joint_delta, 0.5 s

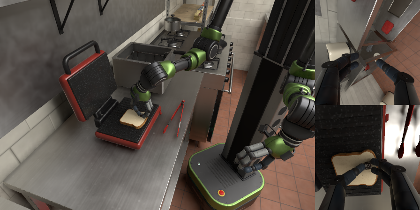R joints -19 22 74 -36 -79 -114, 622 -96 89, 0 0 -100, -71 71 1, 12, tips 0 -14 146, 12 15 146, -12 15 146. L joints 33 -9 121 6 -107 -47, 458 361 164, 72 -21 -67, -64 19 -75, 40, tips 0 29 146, 12 -27 147, -12 -28 147. Torso joints 805. Camera 871 575 703, -35 -70 -62, -90 44 1

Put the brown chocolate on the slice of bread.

R500500500500500500513t500492500i500505500m500505500 L500500500500500500501t500500500i500500500m500500500
